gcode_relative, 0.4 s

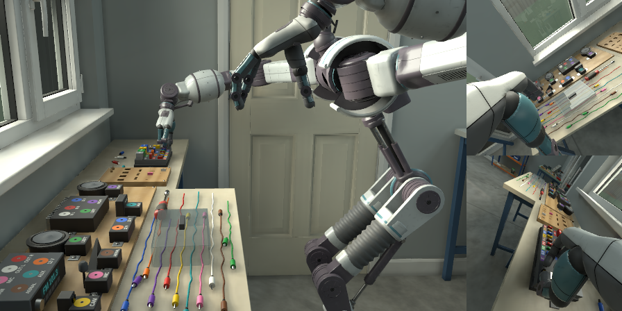R 734 -381 38, 0 7 -100, 16 99 7, 3, tips 24 42 134, 27 75 136, 8 54 93. L 362 582 369, 0 0 -100, -100 0 0, 119, tips 22 14 152, 30 -130 154, 6 -130 154. Base. Camera 445 1503 487, 0 -97 -25, -100 0 0

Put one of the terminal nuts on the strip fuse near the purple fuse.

T1 G91 G1 X-0.1 Y-0.1 Z-3.9 A0.0 B0.0 C0.0 S2.3
